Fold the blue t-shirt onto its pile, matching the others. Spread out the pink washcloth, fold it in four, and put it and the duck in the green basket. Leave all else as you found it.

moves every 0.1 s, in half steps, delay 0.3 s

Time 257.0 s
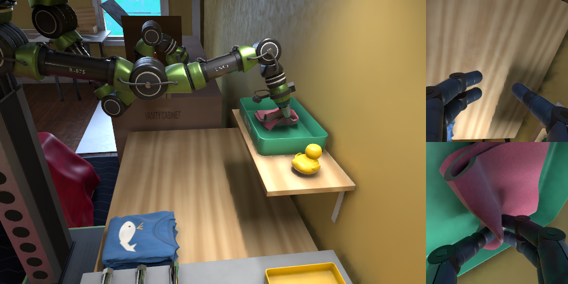C531 R564601476539579548484455588001t500493643i512510646m488512646e455565451 L472602540520598503593480531036t500527646i512474647m488474647e398624539

R498520500498500500500
R496514499498500500500
R496508499m500490496
R496504499498500500500t500508497
R496502499496500499500i500491497m500491497
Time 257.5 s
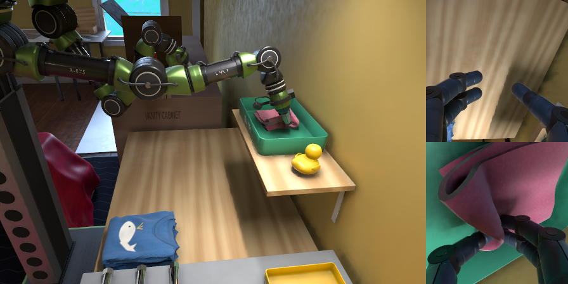C531 R565607476539580546483457589001t500493643i512510646m488511646e455565451 L472602540520598503593480531036t500527646i512474647m488474647e398624539

R496500499490500499500t500504499i500494498m500494498
R496500497486500496500t500496501i500501500m500501500
R497500495482500495500t500490503i500506501m500505501
R497500495482500495500
R497498495482500497500t500488502i500509501m500509501
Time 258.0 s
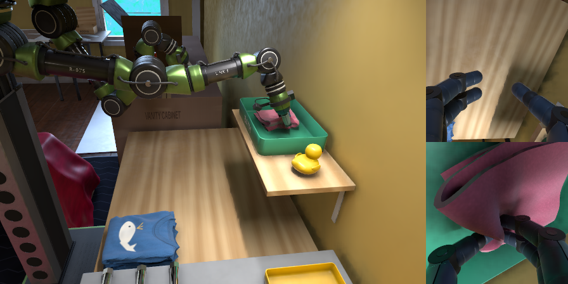C531 R565608476539581544483460590001t500493643i512511646m488512646e455565452 L472602540520598503593480531036t500527646i512474647m488474647e398624539

R497498493484500498500t500494500m500504500
R497498493486500498500t500493500i500511500m500507500
R497500493488500496500t500497500i500508500m500503500
R495500493488500496500t500494500i500511500m500507500
R495500493490500497500t500496500m500504500
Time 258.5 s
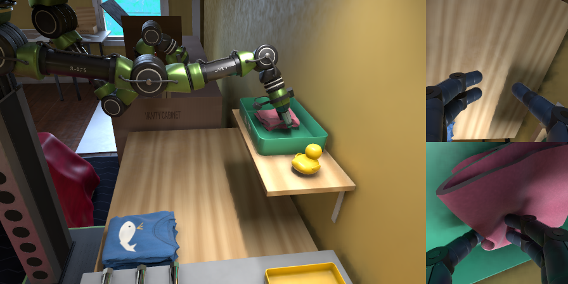C531 R566608474541585533482472594022t500480646i512519646m488519647e455564455 L472602540520598503593480531036t500527646i512474647m488474647e398624539

R495498493492500499500t500494500i500510500m500506500
R497498493494500499500i500508500
hold
Ri500503501
Ri500501501
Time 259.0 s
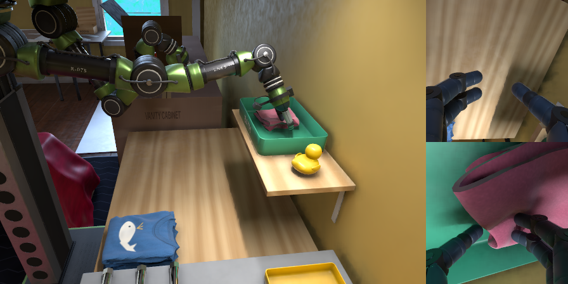C531 R566608473543586526481480596037t500473646i512530646m488525647e454565456 L472602540520598503593480531036t500527646i512474647m488474647e398624539

Ri500499501
Ri500498501
Ri500497501
R494494499i500496501
R494488497498498500500t500499500i500497500m500501500
R493476493500496502500i500497500
R492466489499494504500t500498500i500498499m500502500
R487452478499490504500t500499500i500498499
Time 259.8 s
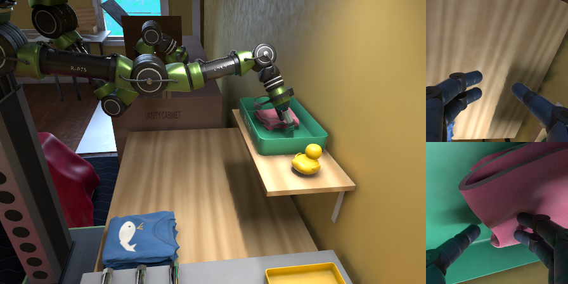C531 R566608472543587525481481596043t500470646i512532647m488528647e454565456 L472602540520598503593480531036t500527646i512474647m488474647e398624539

R483446467499486506500t500498500i500500499m500502500
R477444452501484506500i500501500
R474444442501484506500t500498500i500503500m500502500
R472452431501484508500
R472458427501482508500t500498500i500503500m500502500
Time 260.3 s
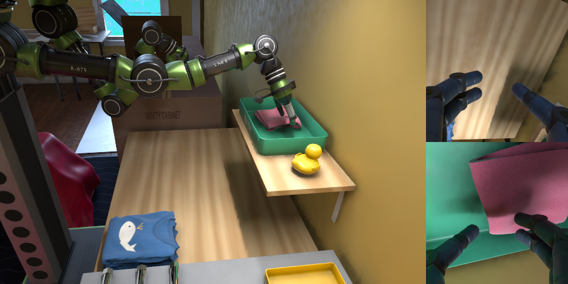C531 R565600469539588527476481595044t500469646i512529646m488530647e455565454 L472602540520598503593480531036t500527646i512474647m488474647e398624539

R475464424501482508500
R477468422501482508500t500498500i500502500m500502500
R479472420501484508500
R479476418501484508500
R483482423501486506500
